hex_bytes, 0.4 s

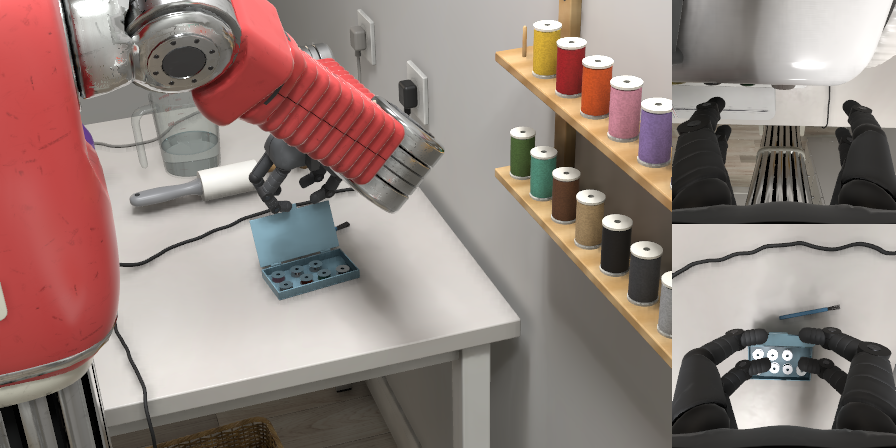R -111 775 1470, -14 95 28, 90 0 44, 30, tips 18 -23 131, 18 23 131, -18 23 130, -18 -23 131. L -502 633 1259, 0 100 0, 96 0 27, 126, tips 18 74 147, 18 -74 147, -18 -74 147, -18 74 147. Camera 878, -3 49 87, 100 6 0

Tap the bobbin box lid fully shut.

9E67CBA6B7D6809886C328008008008008008008008008008008008007FF801800800800801000800800800800800800800800800800800800
